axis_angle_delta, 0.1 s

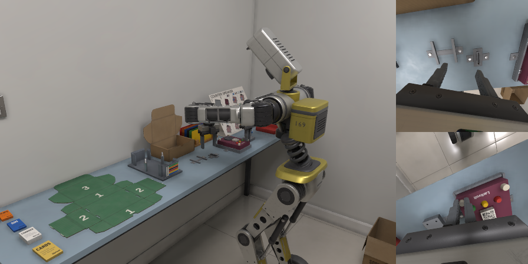R 375 -227 57, 0 0 -100, 16 99 0, 11. L 449 62 82, 0 0 -100, -33 -94 0, 66. Base. Camera -585 1397 727, 61 -73 -32, -77 -64 0

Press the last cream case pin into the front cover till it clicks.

right position: -0.1 -0.1 0.3; rotation: -0.41 0.91 0.10 0.2; gripper: 0.0
left position: 0.0 0.0 0.0
base: 0.0 0.0 0.0
